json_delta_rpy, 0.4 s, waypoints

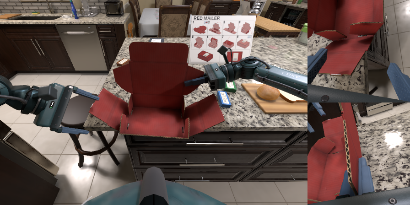R 537 -131 1057, 7 94 -33, 100 -9 -4, 2. L 391 206 1034, 32 -62 -72, -82 20 -54, 100. Base. Head 0 43. Camera 111 0 1347, 73 0 -68, 0 -100 0

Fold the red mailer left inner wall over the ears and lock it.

{"right": {"position": {"x": -0.5, "y": 0.2, "z": -6.6}, "rotation": {"roll": -0.5, "pitch": 0.4, "yaw": 0.0}, "grip": 0.00}, "left": {"position": {"x": -17.1, "y": 43.8, "z": -42.9}, "rotation": {"roll": -15.8, "pitch": 9.4, "yaw": 10.7}}, "base": {"forward": -0.1, "left": 0.0, "turn_left": 0.0}}
